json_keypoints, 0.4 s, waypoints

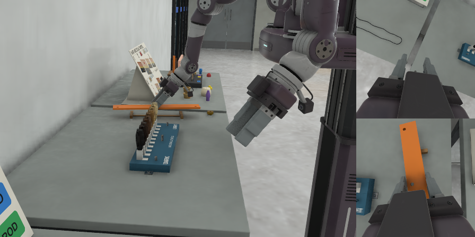R 534 -362 59, 63 14 -77, 21 -98 0, 52. L 252 482 231, 60 16 -78, 26 -97 1, 46. Base. Camera 327 1191 474, 7 -95 -29, -100 -8 3
{"right": {"points": [459.2, -378.5, 151.1, 526.7, -327.1, 58.9, 541.8, -397.1, 58.8]}, "left": {"points": [180.2, 463.1, 325.3, 260.9, 449.6, 231.4, 243.8, 513.8, 231.0]}, "base": [0.0, 0.0, 0.000]}

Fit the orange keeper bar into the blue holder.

{"right": {"points": [438.0, -332.9, 221.8, 492.4, -270.6, 129.8, 520.1, -324.7, 129.5]}, "left": {"points": [179.4, 463.5, 325.2, 260.1, 449.9, 231.4, 243.0, 514.1, 231.0]}}
